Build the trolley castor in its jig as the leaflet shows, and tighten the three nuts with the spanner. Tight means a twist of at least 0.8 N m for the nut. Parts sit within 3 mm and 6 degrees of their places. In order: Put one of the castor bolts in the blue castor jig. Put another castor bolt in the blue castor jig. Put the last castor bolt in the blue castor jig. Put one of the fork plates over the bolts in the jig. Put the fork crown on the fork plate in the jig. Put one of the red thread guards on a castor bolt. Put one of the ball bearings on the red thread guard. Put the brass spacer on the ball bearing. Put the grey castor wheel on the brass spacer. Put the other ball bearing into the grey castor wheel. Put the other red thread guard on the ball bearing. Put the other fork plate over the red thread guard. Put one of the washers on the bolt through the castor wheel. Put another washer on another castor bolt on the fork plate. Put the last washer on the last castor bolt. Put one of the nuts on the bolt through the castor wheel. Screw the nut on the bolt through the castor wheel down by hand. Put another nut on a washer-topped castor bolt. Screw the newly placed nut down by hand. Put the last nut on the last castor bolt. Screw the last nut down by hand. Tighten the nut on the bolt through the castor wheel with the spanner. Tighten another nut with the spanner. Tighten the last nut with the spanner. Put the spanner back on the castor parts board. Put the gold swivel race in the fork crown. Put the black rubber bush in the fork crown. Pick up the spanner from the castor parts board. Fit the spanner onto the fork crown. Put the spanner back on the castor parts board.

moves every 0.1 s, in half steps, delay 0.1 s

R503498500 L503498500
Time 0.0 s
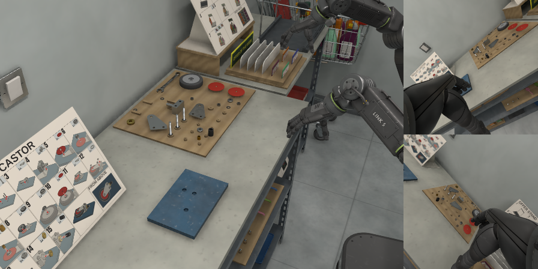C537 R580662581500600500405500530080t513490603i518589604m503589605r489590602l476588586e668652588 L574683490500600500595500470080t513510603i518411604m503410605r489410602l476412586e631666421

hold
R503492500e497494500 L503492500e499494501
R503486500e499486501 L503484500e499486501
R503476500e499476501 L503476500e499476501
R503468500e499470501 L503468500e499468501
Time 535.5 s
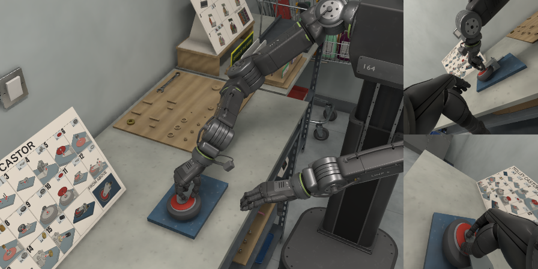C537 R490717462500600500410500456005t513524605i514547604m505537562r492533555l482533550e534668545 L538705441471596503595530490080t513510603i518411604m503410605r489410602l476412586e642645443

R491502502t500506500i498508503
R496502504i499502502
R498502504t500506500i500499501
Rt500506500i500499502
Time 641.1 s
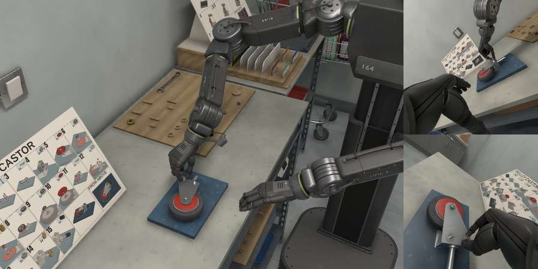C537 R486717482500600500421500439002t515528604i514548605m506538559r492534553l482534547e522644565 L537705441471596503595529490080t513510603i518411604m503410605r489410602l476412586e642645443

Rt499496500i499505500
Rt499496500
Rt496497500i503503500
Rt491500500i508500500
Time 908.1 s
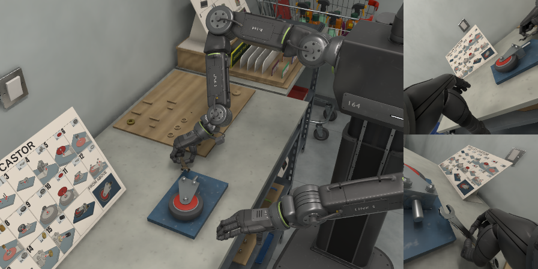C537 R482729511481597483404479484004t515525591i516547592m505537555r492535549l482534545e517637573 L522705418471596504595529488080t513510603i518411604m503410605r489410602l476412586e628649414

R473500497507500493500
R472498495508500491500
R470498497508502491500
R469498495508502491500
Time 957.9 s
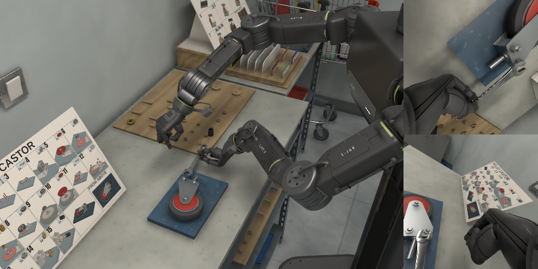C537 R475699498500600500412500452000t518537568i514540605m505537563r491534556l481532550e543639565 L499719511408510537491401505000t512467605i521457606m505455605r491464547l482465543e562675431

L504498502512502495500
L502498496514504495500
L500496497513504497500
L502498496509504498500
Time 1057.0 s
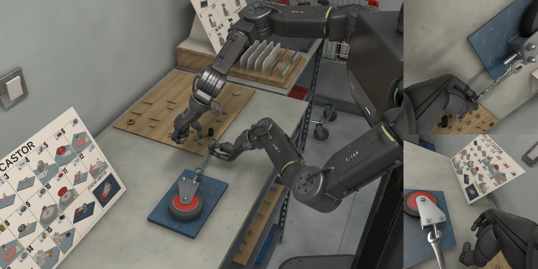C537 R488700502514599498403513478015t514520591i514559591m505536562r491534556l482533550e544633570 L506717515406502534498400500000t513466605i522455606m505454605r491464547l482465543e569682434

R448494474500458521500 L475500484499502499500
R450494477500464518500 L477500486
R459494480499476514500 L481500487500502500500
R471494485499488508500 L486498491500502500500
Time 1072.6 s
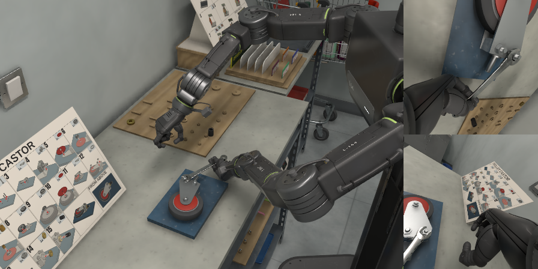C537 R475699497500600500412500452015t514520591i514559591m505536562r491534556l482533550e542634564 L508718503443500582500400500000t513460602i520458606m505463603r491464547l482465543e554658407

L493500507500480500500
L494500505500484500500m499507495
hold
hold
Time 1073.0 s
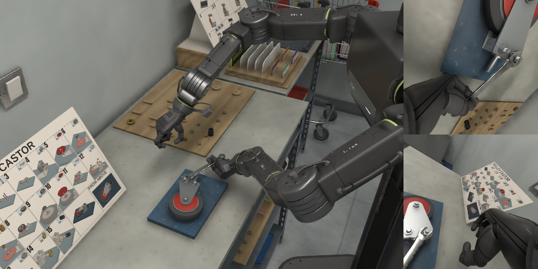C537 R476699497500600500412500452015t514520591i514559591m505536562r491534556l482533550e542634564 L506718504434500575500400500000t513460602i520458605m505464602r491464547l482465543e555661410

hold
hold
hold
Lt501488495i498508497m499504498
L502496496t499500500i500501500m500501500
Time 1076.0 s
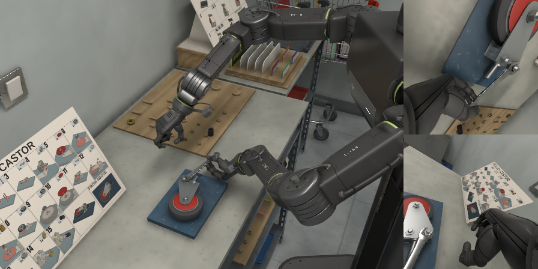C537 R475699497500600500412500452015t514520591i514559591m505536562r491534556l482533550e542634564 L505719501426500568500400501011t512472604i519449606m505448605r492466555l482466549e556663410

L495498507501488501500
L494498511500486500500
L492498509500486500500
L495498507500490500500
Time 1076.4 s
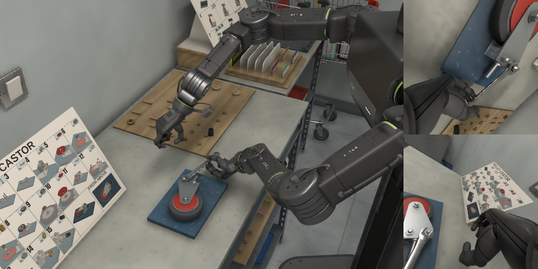C537 R475699497500600500412500452015t514520591i514559591m505536562r491534556l482533550e542634564 L504719502423500564500400500011t512472604i519449606m505448605r492466555l482466549e556664412

hold
Li501501500
hold
hold
L506500495500506500500i500501499
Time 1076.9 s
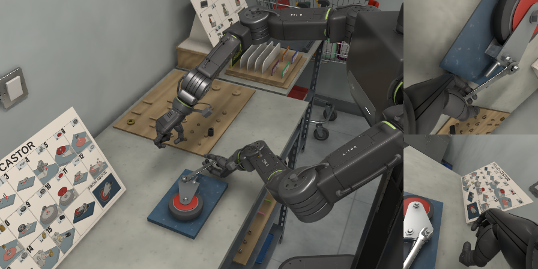C537 R475699497500600500412500452015t514520591i514559591m505536562r491534556l482533550e542634564 L503719503420500560500400500011t512472604i520448606m505449605r492466555l482466549e556665414

L509500489500510500500
L511498485500514500500
L512496487500516500500
L512498487500518500500i499501500
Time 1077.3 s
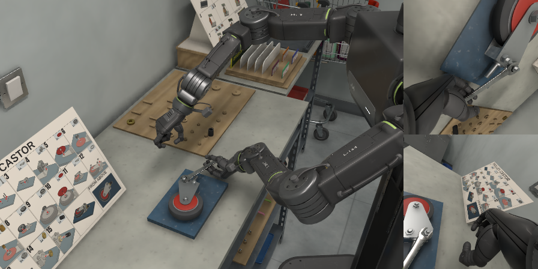C537 R475699497500600500412500452015t514520591i514559591m505536562r491534556l482533550e542634564 L504719502423500564500400500011t512472604i520449605m505449605r492466555l482466549e556664412

L512498487500516500500
L509498489500512500500
hold
hold
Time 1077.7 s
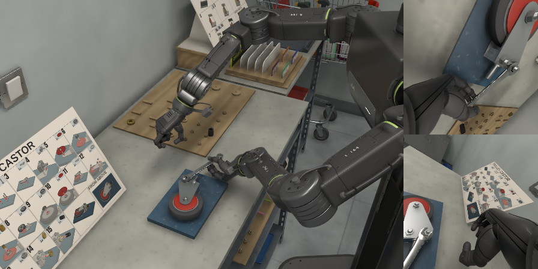C537 R475699497500600500412500452015t514520591i514559591m505536562r491534556l482533550e542634564 L506719500430500571500400500011t512472604i520449605m505448606r492466555l482466549e556662408

hold
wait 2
L503502500t500495500m500506500l501501501
hold
L503502500t500495500i501500500m500501499
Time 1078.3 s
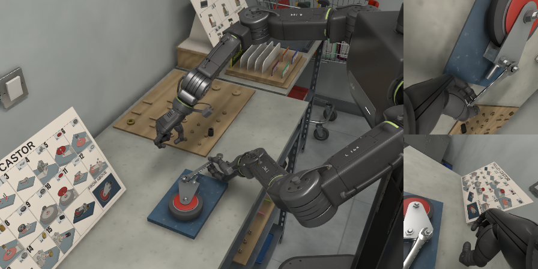C537 R475699497500600500412500452015t514520591i514559591m505536562r491534556l482533550e542634564 L506719500430500572500400500010t512472605i520449605m505449606r492466555l482467549e556662407

Lt500495500i500499500
Lt500495500
Lt501497498i500502499m500504499
Lt501491496i499506499m500508498r500500498l500500498
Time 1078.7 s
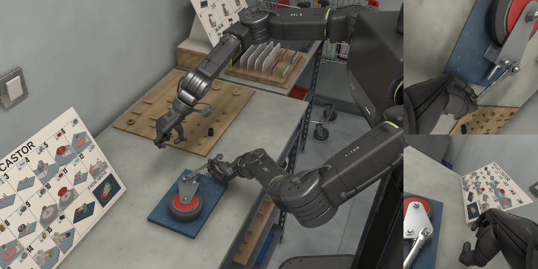C537 R475699497500600500412500452015t514520591i514559591m505536562r491534556l482533550e542634564 L506719500430500572500400500004t512465605i520449605m505450605r492466555l482467550e556662408

Lt502486493i499509498m499511496
Lt502484493i499507498r500500497l501500498
Lt502484493l501500498
Lm500509496r500500498
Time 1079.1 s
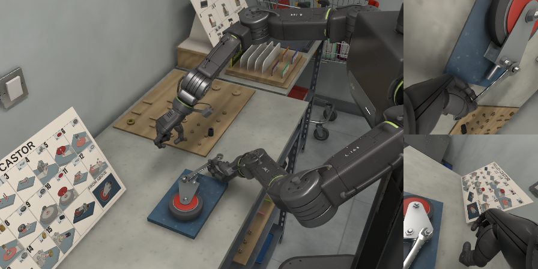C537 R475699497500600500412500452015t514520591i514559591m505536562r491534556l482533550e542634564 L506719500430500572500400500000t513464604i520452605m505452605r492466552l483467547e556662408

Li499506498r500500498l500500498
Lr500500498l500500498
hold
L498494504503492497500r500500498l500499498
L497492508504488496500
L499492511506488498500
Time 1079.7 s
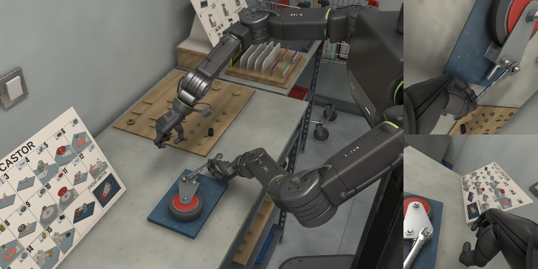C537 R475699497500600500412500452015t514520591i514559591m505536562r491534556l482533550e542634564 L506719501429500570499400500000t513464604i520452605m506452605r492466549l482467544e556662408

L505494509i499507497r500499499l500499499
L512494508
L519494510500500500500
L523496511
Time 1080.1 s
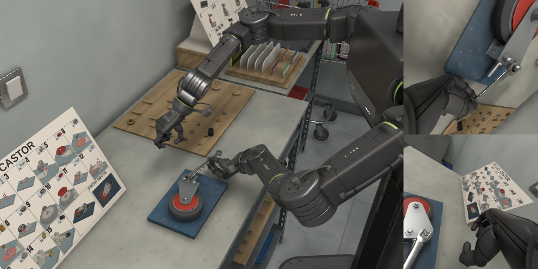C537 R475699497500600500412500452015t514520591i514559591m505536562r491534556l482533550e542634564 L506718502426499567499400498000t513464604i520452605m506452605r492466548l482465543e556664409

L526496514t501485493m499509495r499499499
L532496512500494500500
L535496506500488500500
L533498498500484500500e520530504
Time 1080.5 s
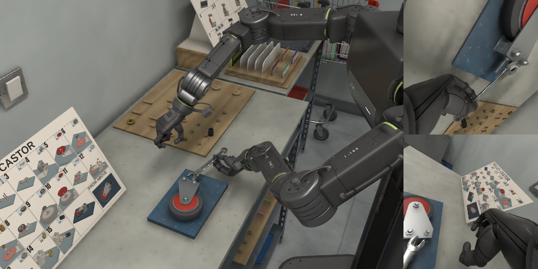C537 R475699497500600500412500452015t514520591i514559591m505536562r491534556l482533550e542634564 L511717504425500566498400498000t513464604i520452605m506453605r491465547l482465543e557665410

L527500492500484500500
L513502488500488500500
L499500487
Lt500487494r500499499
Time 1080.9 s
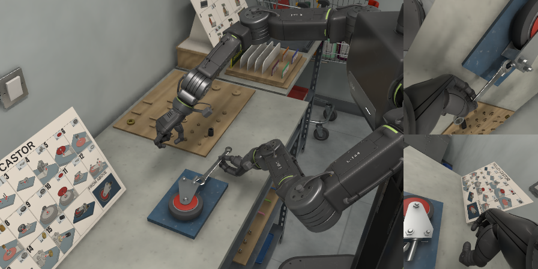C537 R476699497500600500412500452015t514520591i514559591m505536562r491534556l482533550e542634564 L514718503419500559498400498000t514462603i520452605m506454604r491465547l482465543e560669410

hold
Lt499490496i498509497m499505498
hold
Lt498491496i498509496
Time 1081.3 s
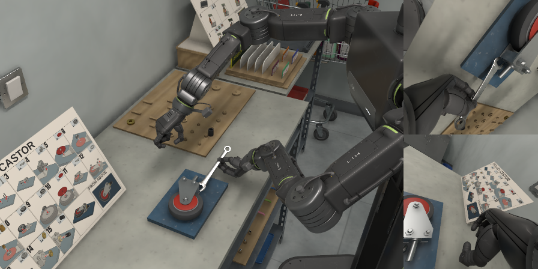C537 R475699497500600500412500452015t514520591i514559591m505536562r491534556l482533550e542634564 L514718502419500559498400498000t514461602i520452605m505456604r491464546l482465543e560669410

Lt498492497i499507497m500504498
L501500499506500498500t497494498m500503499
L501500499512502492500t497496499i499506498
L501500499518502487500t497496498i499505498m500503498
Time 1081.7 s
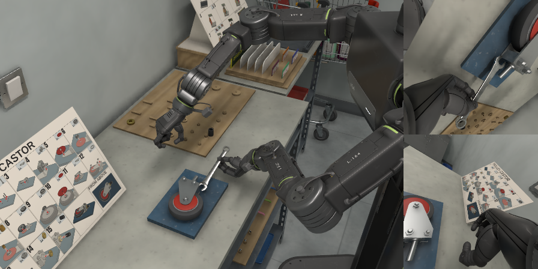C537 R475699497500600500412500452015t514520591i514559591m505536562r491534556l482533550e542634564 L514718502419500559497400496000t514463604i520451605m505454605r491464547l482465543e560669410

L500498497522504483500m500503498
L500498497524504482500t497495498m500502499
L500498497524504482500i499504498
L501498499522504483500t497495498i499504499
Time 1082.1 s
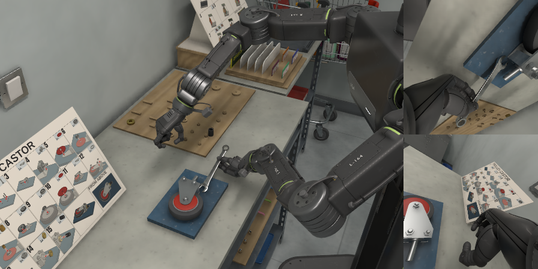C537 R475699497500600500412500452015t514520591i514559591m505536562r491534556l482533550e542634564 L513718502420500561487402483000t513465604i520451605m506453605r491464547l482465543e561669407

L501498499519504486500r500500501
Lt498494498i500503499
Lt499494498
hold
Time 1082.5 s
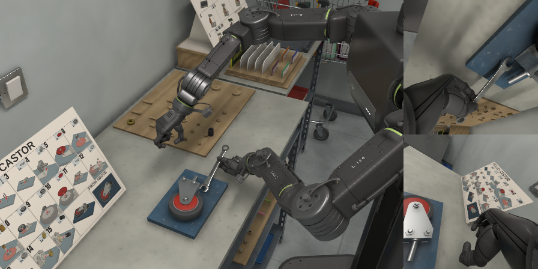C537 R475699497500600500412500452015t514520591i514559591m505536562r491534556l482533550e542634564 L513718502422500562479406474001t512465604i520452605m506453605r491464547l482465543e562669404

hold
L503500500500506500500
L501502499500512500500
L500502497500516500500
L499502499500516500500
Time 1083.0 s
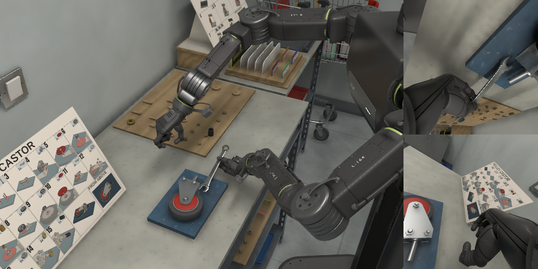C537 R475699497500600500412500452015t514520591i514559591m505536562r491534556l482533550e542634564 L513718502424500564478406474001t512465604i520452605m506453605r491464547l482465543e562668404

hold
L501500499
hold
hold
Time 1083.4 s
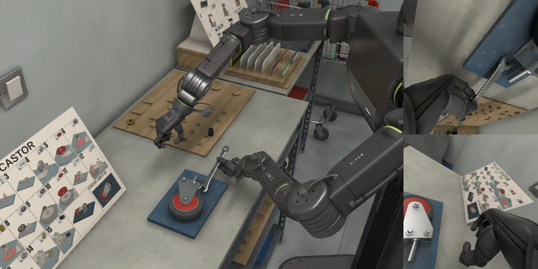C537 R475699497500600500412500452015t514520591i514559591m505536562r491534556l482533550e542634564 L513719502428500569476406476001t512465604i520452604m506452606r491464547l482465543e560665403

L504498502501488499500
L504498504501476499500
L504498504501466499500
L504498504501464501500t500496499i500501500
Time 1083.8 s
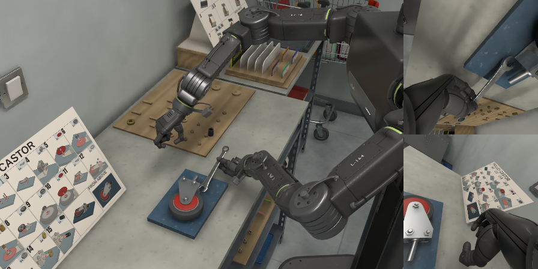C537 R475699497500600500412500452015t514520591i514559591m505536562r491534556l482533550e542634564 L513719502424500565477406474001t512465604i520452604m506452606r491464547l482465543e561667404

L504498502501474501500t500499500m500501500
Lt500501500i500499500m500499500
Lm500498500
Lt500501500i500498500
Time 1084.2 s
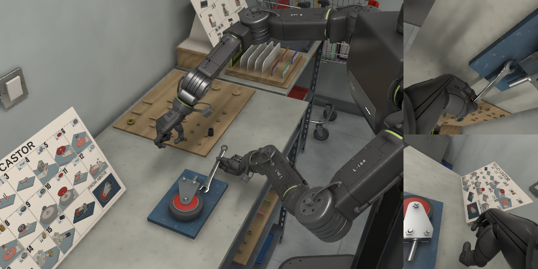C537 R475699497500600500412500452015t514520591i514559591m505536562r491534556l482533550e542634564 L513718502415500552482406470002t513467604i520451605m506452606r491464547l482465543e565674407

Lt500501500i500499500
hold
L500500494
L498502491
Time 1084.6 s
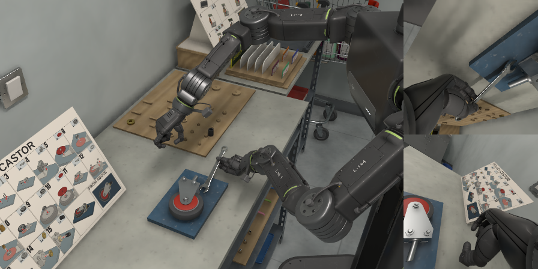C537 R475699497500600500412500452015t514520591i514559591m505536562r491534556l482533550e542634564 L513719502414500552482406470005t512468604i520449605m506450606r491464547l482465543e566674407

L494504487
L492506485
L491506484
L491506481m500501499
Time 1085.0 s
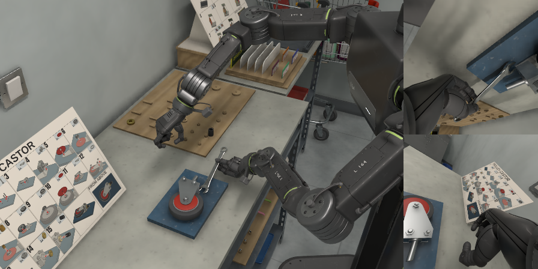C537 R475699497500600500412500452015t514520591i514559591m505536562r491534556l482533550e542634564 L512719501414500552482406470005t512468604i520449605m506450606r491464547l482465543e566673406

L491506481
L491506481
L492504485i500501500
L495504488i500503500
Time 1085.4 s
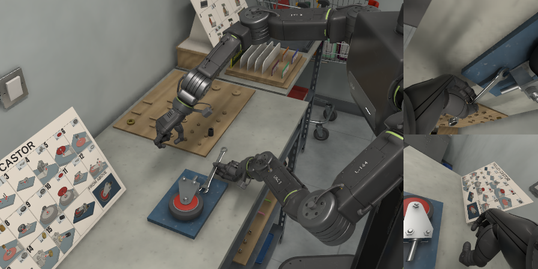C537 R475699497500600500412500452015t514520591i514559591m505536562r491534556l482533550e542634564 L510721497414500552482406470005t512468604i520449605m506450605r491464547l482465543e566673404

hold
Li500503499
hold
Li499502499
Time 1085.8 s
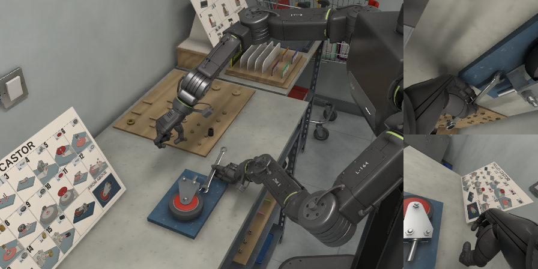C537 R475699497500600500412500452015t514520591i514559591m505536562r491534556l482533550e542634564 L509721496414500552482406470004t512468604i520451605m506451605r491464547l482465543e566673403

Li499502500m500500501
L501498499i500498501m500502500r500502508l500502507
Lt501496499i500499500
Lt501489496i499503498m499505497r500501504l500501504
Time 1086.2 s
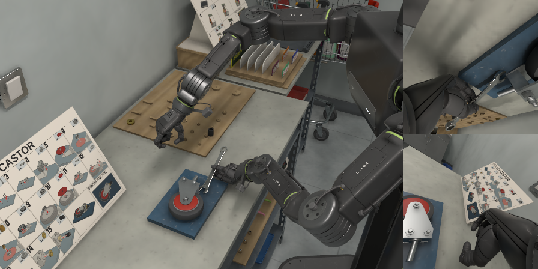C537 R475699497500600500412500452015t514520591i514559591m505536562r491534556l482533550e542634564 L509721496414500552482406470004t512468604i520452605m506451606r491465549l482466545e566673403

Lt502485494i499506497m499507496r500500498l501499498
Lt501488495i499506498m499506497l501499498
Lt502487494i499506498m500507496r500500498l501499498
Lt502486494i499507498r500500498l500500498
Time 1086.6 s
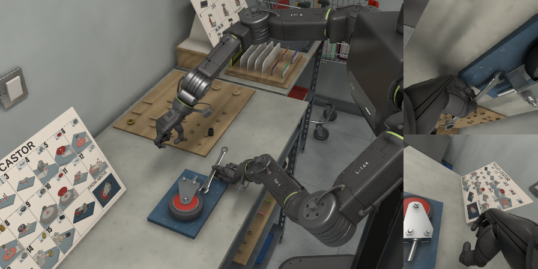C537 R475699497500600500412500452015t514520591i514559591m505536562r491534556l482533550e542634564 L509721496414500552482406470000t513464603i520452604m505452605r491466552l482467547e566673403

Lm499508496r500500498
Lr500500498l500500498
Lr500499498
Lr500499498l500499498
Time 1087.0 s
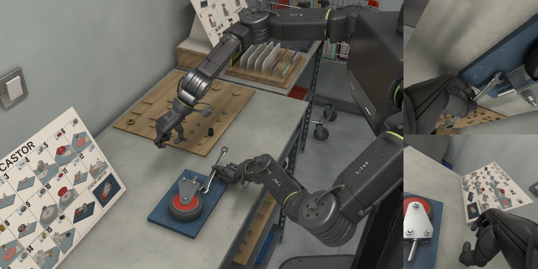C537 R475699497500600500412500452015t514520591i514559591m505536562r491534556l482533550e542634564 L509721496414500552482406470000t513464603i520452605m505452604r491466550l482466545e566673403

Lm500507497r500499498
hold
Lt501487495r500499499l500499499
hold
L503498500497500503500t501488495
L504496504493502504500t501489495i499506498m500507497
